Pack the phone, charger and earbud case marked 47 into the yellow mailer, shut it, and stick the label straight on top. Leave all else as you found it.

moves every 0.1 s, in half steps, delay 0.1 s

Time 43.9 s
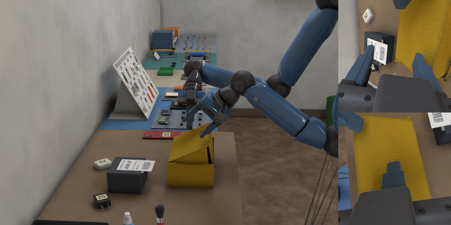C519 R519635596489571431401499515000e601612632 L516628573436569535568571484066e619621528

R545516483499498497500 L431538432530520539500
R530536493 L431558434526516531500
R520548498 L428570448519510521500
R520552498 L425574472
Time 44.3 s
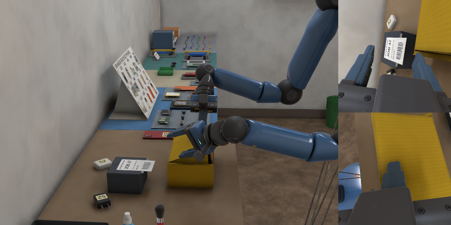C519 R528640593490571430401499514000e611616631 L501638559429541557545589492066e624621523

R515548499 L430566501501498503500
R511542499 L440546525
R506528500 L453530535
R504516501 L465520531
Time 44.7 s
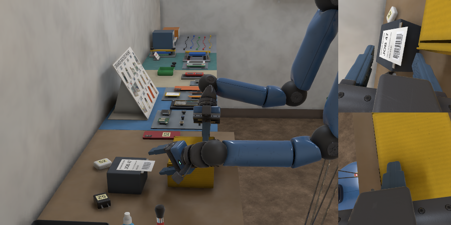C519 R530650592490571430401500514000e616618631 L487650560428538558543590494066e610619523

R504510501 L476514522
R502504501 L483508515
R499486504 L489504509
R493464508
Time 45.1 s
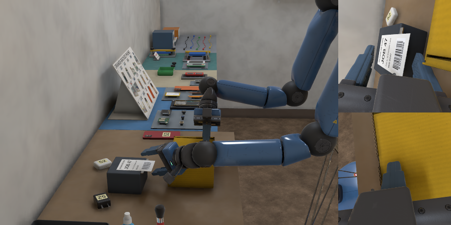C519 R531651592490571430401500514000e616618631 L482653564428538557543590494066e603617525

R470456535
R442470572
R436484582
R448490565
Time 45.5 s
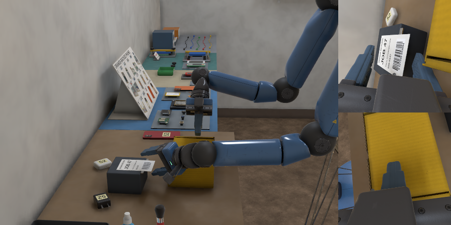C519 R522644603490571430401500514000e608615633 L482653564428539557543590494066e603617525

R469494538
hold
hold
hold
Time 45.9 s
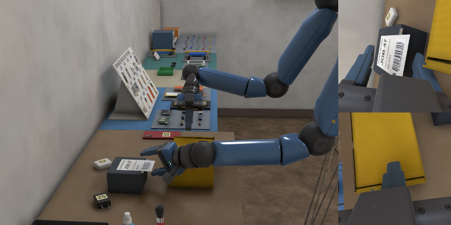C519 R516643610490571430401500514000e600611637 L481653565428539557543590494066e603617525

R500500500
hold
hold
L500502500
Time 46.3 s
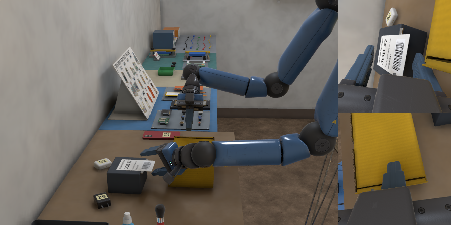C519 R516643610490571430401500514000e600611637 L481653564428539557543590494066e603617525

hold
hold
L500498500500500500460
L500500500500500500460
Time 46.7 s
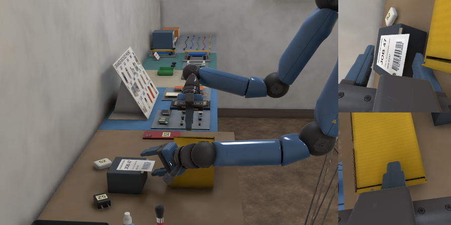C519 R516643610490571430401500514000e600611637 L481653564428539557543590494066e602617525

L500500500500500500460
L500500500500500500460
L500500500500500500460
L500498500500500500468
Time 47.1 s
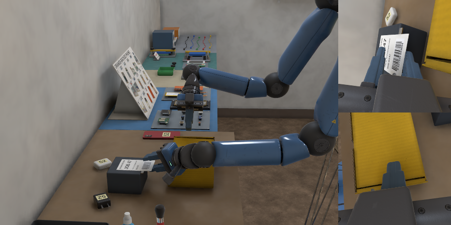C519 R516643610490571430401500514000e600611637 L481653564428539557543590494025e602617525

hold
hold
hold
hold
hold
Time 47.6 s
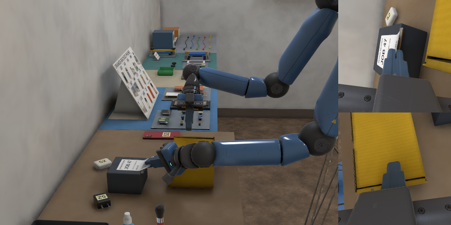C519 R516643610490571430401500514000e600611637 L481653564428539557543590494000e602617525

hold
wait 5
L500494500
L496484501
L491466501
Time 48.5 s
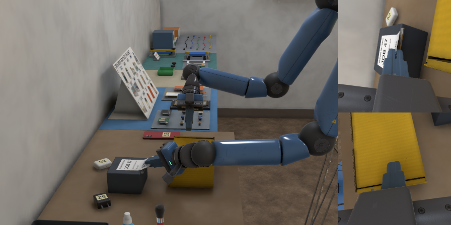C519 R516643610490571430401500514000e600611637 L481652564428539557543590494000e602617525

L484450503
L486440504
L493432502
L513432506
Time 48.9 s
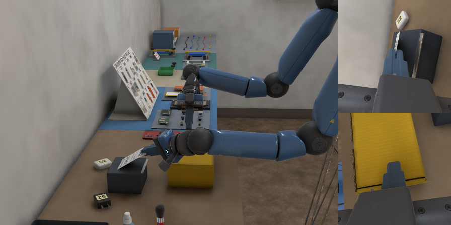C519 R516643610490571430401500514000e600611637 L479641565428539557543590494000e601617525

L537438516
L566458529
L592480542
L604494548
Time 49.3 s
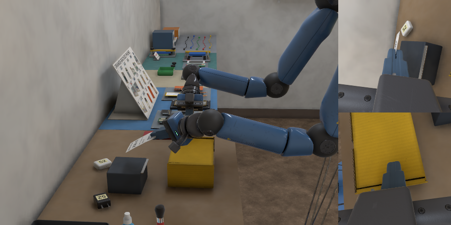C519 R516643610490571430401500514000e600611637 L489630570428539557544590494000e607619525

L608496549
L608498549
L606498548502498501500
L594512542
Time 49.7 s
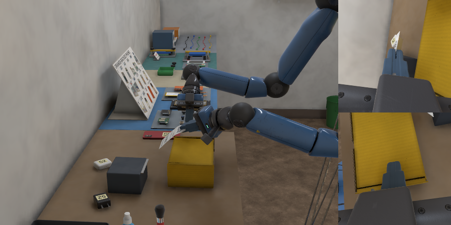C519 R516643610490571430401500514000e600611637 L513629581427539557543590494000e628621523

L575532534
L548552521
L520566509
R495502488 L506564502
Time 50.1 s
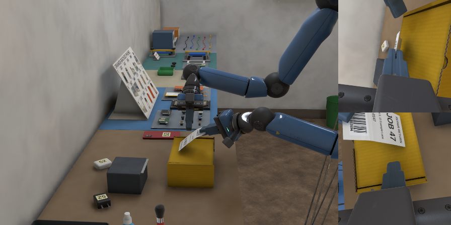C519 R517643610490571430401500514000e600611637 L527637587427538556543590495000e641621517

R489506469 L504552499
R482510446500502500500 L505538497
R474510424 L505524497
R474510424500502500500 L503512499
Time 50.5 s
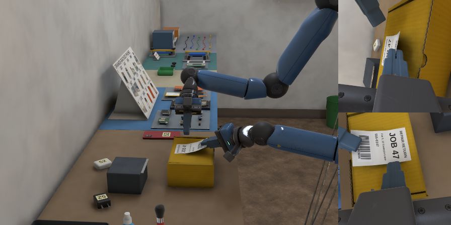C519 R513645601490571430401500515000e599611635 L528648587427538557543590495000e642620516

R478508443
R488506467499502502500 L500500500
hold
hold
